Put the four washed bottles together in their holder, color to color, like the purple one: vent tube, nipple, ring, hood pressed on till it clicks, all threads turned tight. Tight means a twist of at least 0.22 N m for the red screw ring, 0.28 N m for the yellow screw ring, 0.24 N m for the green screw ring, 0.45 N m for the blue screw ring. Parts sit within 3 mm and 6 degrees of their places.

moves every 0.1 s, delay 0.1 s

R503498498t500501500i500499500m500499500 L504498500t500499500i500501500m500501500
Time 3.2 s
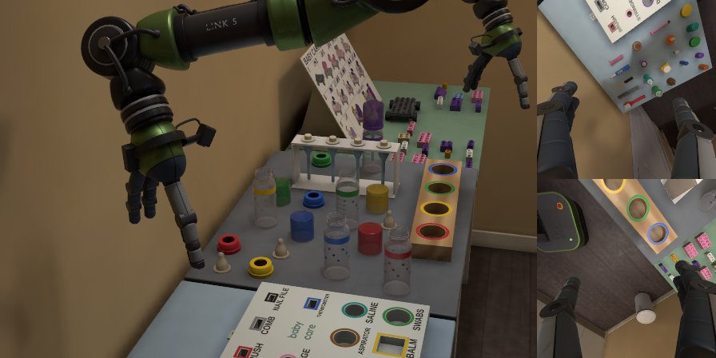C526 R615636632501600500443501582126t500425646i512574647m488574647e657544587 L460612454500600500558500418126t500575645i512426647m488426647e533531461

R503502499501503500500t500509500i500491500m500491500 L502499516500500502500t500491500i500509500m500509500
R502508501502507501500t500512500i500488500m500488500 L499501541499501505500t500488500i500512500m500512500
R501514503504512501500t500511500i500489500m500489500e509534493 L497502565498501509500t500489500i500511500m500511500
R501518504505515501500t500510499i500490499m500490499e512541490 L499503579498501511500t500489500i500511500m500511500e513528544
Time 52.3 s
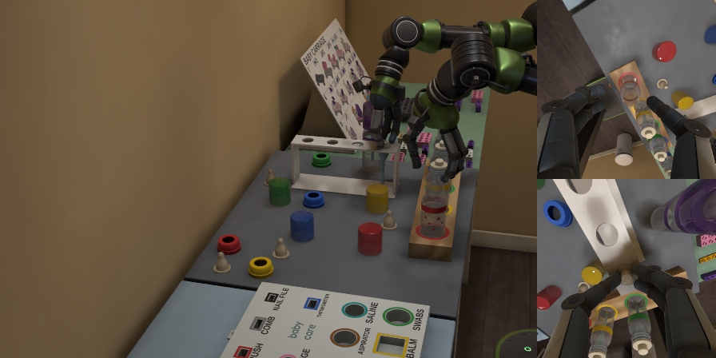C526 R556665641500600500558500581015t500485646i512517647m488517647e652610666 L568648569500600499432501574056t500537645i512464647m488464647e664615567

R501442500 L474491438
R501435500 L473496436
R501432499 L473499437500500500500
R502432497 L473501437
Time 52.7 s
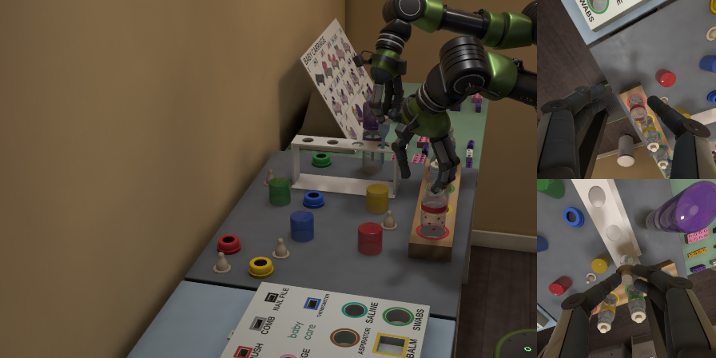C526 R556647641500600500558500581015t500485645i512517647m488517647e651610666 L559645548500600499432500574057t500538646i512464647m488464647e650616565

R504435488500498500500 L473504437500500500500
R508442476500496500500 L473506438
R511455460500494500500 L476507443500500500500
R515468448500493499500 L480507452
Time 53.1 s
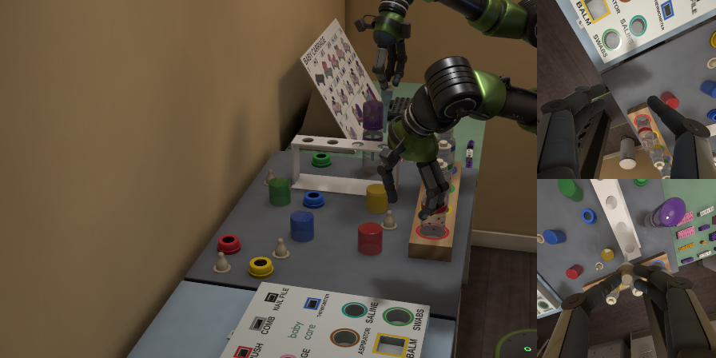C526 R557627636499600500556500583015t500485645i512517647m488517647e645607665 L550646528500600500432500574057t500538646i512464647m488464647e636614557

R517483439500492499500 L487505469
R518494436500491499500 L494502484
R518503436500490500500
R519508436500490500500
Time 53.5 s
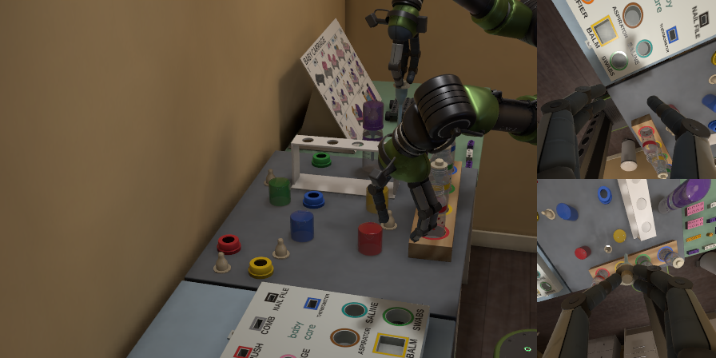C526 R562621617500600501548499588015t500485645i512517647m488517647e643606658 L546648517500600500432500574057t500538646i512464647m488464647e628612550

R518510436499491500500
R518509435499491500500
R517506434499491500500
R517505436500491500500
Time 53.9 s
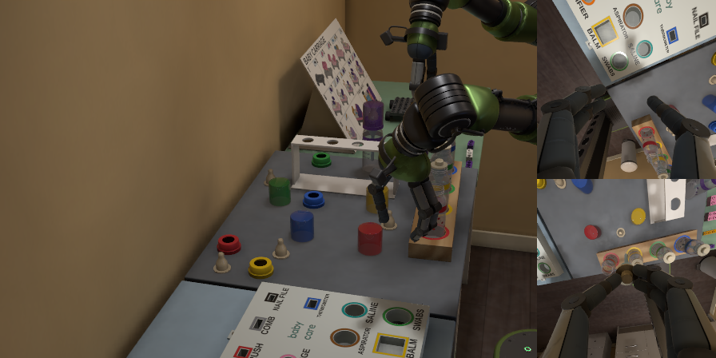C526 R567624595500600501539499592015t500485645i512517647m488517647e644604650 L546648517500600500432500574057t500538646i512464647m488464647e628612550

R515509448500492500500
R512514462499494501500
R508515480
R504511491
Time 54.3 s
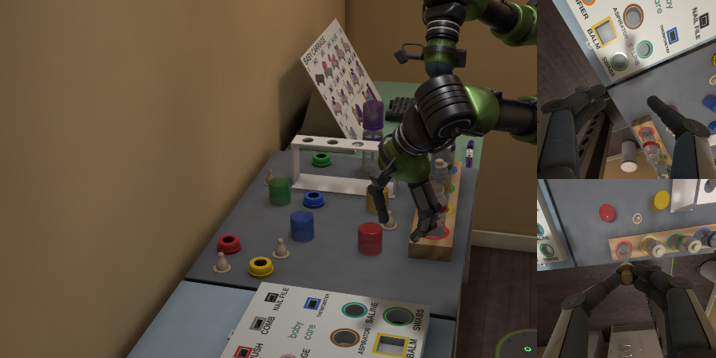C526 R572628579500600501530499595015t500485645i512517647m488517647e643602642 L546648517500600500432500574057t500538646i512464647m488464647e628612550

R502506499
R501503500
hold
hold
